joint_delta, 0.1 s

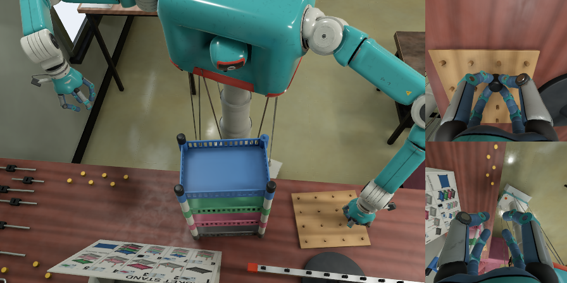R joints 69 84 -60 114 105 -84 -115, 403 -331 414, 0 15 -99, -95 32 5, 35, tips 0 -24 123, 24 0 123, 0 24 123, -24 0 123. L joints 37 81 -96 88 -97 29 93, 273 553 47, 1 0 -100, 30 95 0, 17, tips 0 14 122, 15 0 122, 0 -16 122, -15 0 122. Torso joints 602. Base. Camera 788 326 1168, -46 -27 -85, -42 91 -6

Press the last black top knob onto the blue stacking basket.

R500500500500500500500499t500500500i500500499m500499500r500500500 L529562510592469540545485t500468473i458500459m500543457r541500459
